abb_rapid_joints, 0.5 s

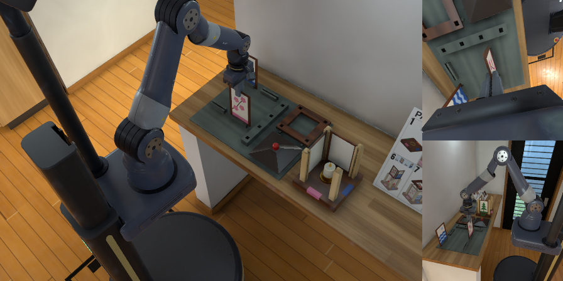R joints -7 44 88 1 50 94, 512 66 169, -5 0 -100, -100 -5 5, 3. Torso joints 542. Base. Camera -236 -778 1298, 36 52 -78, 73 -67 -11
MoveAbsJ [-7.5,44.4,87.8,0.6,50.3,94.1], vmax, fine, tool0;
g_MoveTo 3.0;
Set_torso [541.5];
Set_base [0.0,0.0,0.0];

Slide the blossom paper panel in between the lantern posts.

MoveAbsJ [1.6,34.4,88.1,0.3,59.5,85.0], vmax, fine, tool0;
g_MoveTo 0.0;
Set_base [0.0,0.1,0.0];
